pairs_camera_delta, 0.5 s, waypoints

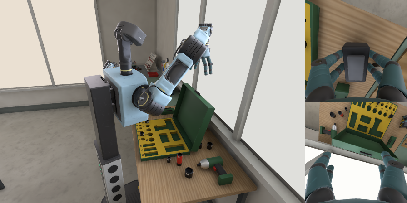R 286 -190 991, 1 89 45, -48 -39 79, 112, tips 19 -66 131, 19 66 131, -19 66 131, -19 -66 131. L -92 77 1519, 1 89 45, -48 -39 79, 51, tips 18 33 130, 19 -34 131, -19 -34 131, -19 33 131. Base. Camera 812, -1 -89 -45

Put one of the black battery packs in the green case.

R: position x=-1 y=+0 z=-1 rotation rx=+0.2 ry=+0.0 rz=-0.1 | L: position x=+51 y=-26 z=-86 rotation rx=+0.1 ry=+19.3 rz=+9.6 grip=-15 thumb thumb_x=+0 thumb_y=-25 thumb_z=-7 index index_x=+0 index_y=+40 index_z=-15 middle middle_x=+0 middle_y=+39 middle_z=-14 ring ring_x=+0 ring_y=-38 ring_z=-14 | base forward=+0 left=+0 turn_left=+0.0
